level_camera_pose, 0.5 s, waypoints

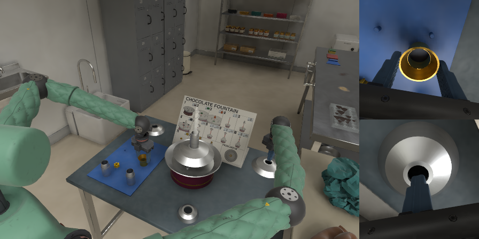R 498 819 932, 0 100 0, 61 0 -79, 0. L -166 835 929, 0 100 0, 83 0 -56, 56. Base. Camera 885, 2 54 84, 100 -3 0
R625705483500600500561500421000 L459709482500600500583500444056 B500500500

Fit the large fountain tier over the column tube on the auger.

L454700486500600500583500444046
